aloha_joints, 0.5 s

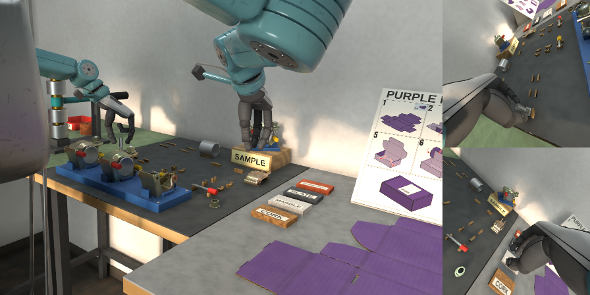R joints 55 49 -69 103 33 -64 58, 520 -242 147, 0 0 -100, 100 0 0, 17, tips 15 31 124, 21 62 126, 4 63 125. L joints 51 31 -54 51 82 -46 -45, 583 260 51, 0 0 -100, -72 70 0, 13, tips 15 -27 124, 15 -66 125, 6 -44 74. Torso joints 400. Base. Camera -147 -628 335, 79 55 -25, 58 -81 6
[0.892, 0.548, -0.942, 0.892, 1.434, -0.801, -0.786, 0.13, 0.015, -0.027, 0.124, 0.015, -0.066, 0.125, 0.006, -0.044, 0.074, 0.960, 0.864, -1.204, 1.802, 0.584, -1.118, 1.013, 0.17, 0.015, 0.031, 0.124, 0.021, 0.062, 0.126, 0.004, 0.063, 0.125, 0.400, 0.000, 0.000, 0.000]

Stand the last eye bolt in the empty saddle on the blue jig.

[0.891, 0.549, -0.943, 0.894, 1.431, -0.799, -0.782, 0.05, 0.015, -0.033, 0.124, 0.015, -0.061, 0.125, 0.006, -0.044, 0.075, 0.960, 0.864, -1.204, 1.802, 0.584, -1.118, 1.013, 0.18, 0.015, 0.031, 0.124, 0.021, 0.063, 0.126, 0.004, 0.064, 0.125, 0.400, 0.000, 0.000, 0.000]
